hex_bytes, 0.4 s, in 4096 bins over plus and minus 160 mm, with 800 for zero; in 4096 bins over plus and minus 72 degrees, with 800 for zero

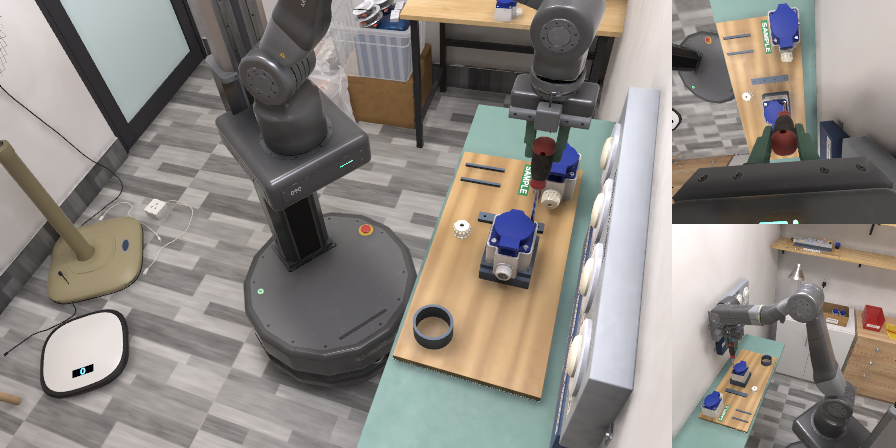R 228 661 653, 0 100 -1, 92 0 -39, 31. Base. Camera 1750, -11 77 63, 99 15 0

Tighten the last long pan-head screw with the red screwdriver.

8177FD800800804D18FFF800800800
